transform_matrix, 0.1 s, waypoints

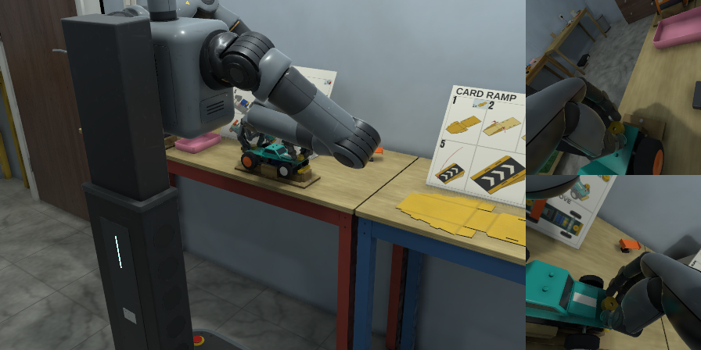R 418 -118 85, 2 0 -100, 95 -32 2, 18, tips 16 29 123, 25 65 124, 6 63 124, -14 43 56. L 419 56 84, -1 1 -100, 73 -68 -1, 18, tips 17 -31 123, 25 -66 124, 6 -65 124, -14 -43 56. Base. Camera -785 -938 673, 71 57 -41, 61 -79 -4
right matrix: 0.318 0.948 0.021 0.418 0.948 -0.318 -0.005 -0.118 0.002 0.021 -1.000 0.085; gripper: 0.018; thumb: 0.016 0.029 0.123; index: 0.025 0.065 0.124; middle: 0.006 0.063 0.124; ring: -0.014 0.043 0.056
left matrix: 0.683 0.730 -0.008 0.419 0.730 -0.683 0.013 0.056 0.004 -0.015 -1.000 0.084; gripper: 0.018; thumb: 0.017 -0.031 0.123; index: 0.025 -0.066 0.124; middle: 0.006 -0.065 0.124; ring: -0.014 -0.043 0.056
base: 0.000 0.000 0.000

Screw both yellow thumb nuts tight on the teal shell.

right matrix: 0.132 0.991 0.021 0.418 0.991 -0.132 -0.001 -0.118 0.002 0.021 -1.000 0.086; gripper: 0.024; thumb: 0.016 0.026 0.123; index: 0.025 0.068 0.124; middle: 0.006 0.067 0.124; ring: -0.014 0.043 0.057
left matrix: 0.529 0.849 -0.010 0.419 0.849 -0.529 0.011 0.056 0.004 -0.015 -1.000 0.084; gripper: 0.024; thumb: 0.017 -0.026 0.123; index: 0.025 -0.070 0.124; middle: 0.006 -0.069 0.125; ring: -0.013 -0.042 0.057
base: 0.000 0.000 -0.001
